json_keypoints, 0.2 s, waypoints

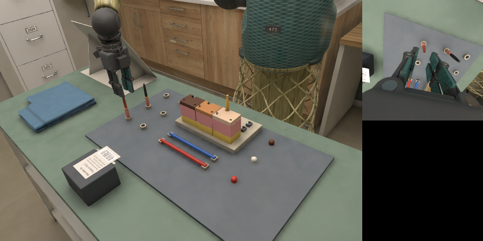R 680 -405 154, 0 0 -100, -96 30 0, 29. Base. Camera 1342 215 618, -70 -42 -58, -45 89 -10
{"arm": {"points": [680.0, -405.1, 273.7, 703.0, -411.9, 153.6, 656.1, -397.3, 153.8]}, "base": [0.0, 0.0, 0.000]}

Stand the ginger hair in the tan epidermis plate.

{"arm": {"points": [680.4, -404.7, 259.2, 703.3, -411.4, 139.1, 656.5, -396.9, 139.4]}}
